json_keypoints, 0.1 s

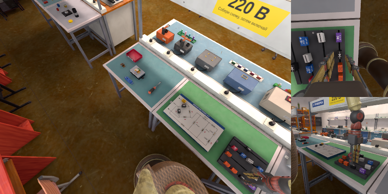R 501 -233 81, 0 1 -100, -99 -16 0, 40. Base. Camera 15 240 1055, 26 38 -89, 82 -57 0
{"arm": {"points": [501.1, -234.0, 200.8, 530.5, -228.3, 80.8, 471.0, -238.1, 80.9]}, "base": [0.0, 0.0, 0.000]}

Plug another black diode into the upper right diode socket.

{"arm": {"points": [501.2, -234.2, 192.1, 530.6, -228.5, 72.1, 471.0, -238.3, 72.2]}, "base": [0.0, 0.1, 0.000]}
